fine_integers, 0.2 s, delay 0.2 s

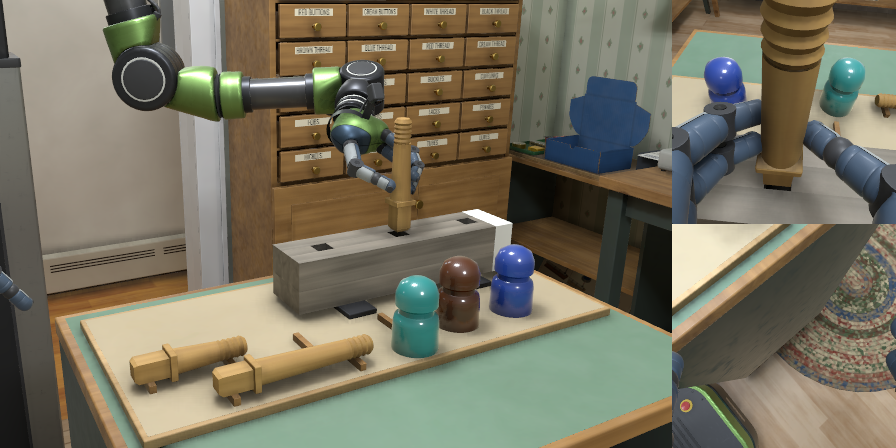R 515 -7 83, 39 43 -82, 80 -60 7, 126, tips 0 -75 146, 12 74 147, -12 74 147. L 489 539 168, 90 5 -44, 4 -100 -2, 21, tips 0 19 144, 12 -18 146, -12 -20 146. Base. Camera 1310 -27 433, -83 47 -32, 49 87 2
51535,-652,8312,-24974,-12852,-8416,12610,0,-7484,14559,1151,7362,14674,-1152,7362,14674,48890,53933,16821,-26321,-381,-16403,2096,0,1902,14439,1152,-1848,14614,-1151,-1959,14628,0,0,0

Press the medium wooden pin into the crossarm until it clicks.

51536,-670,8313,-24965,-12844,-8422,12610,0,-7483,14560,1152,7360,14675,-1151,7360,14675,48919,53877,15669,-26339,-398,-16397,545,0,-394,13446,1151,7,13914,-1152,205,13716,3,-16,-1
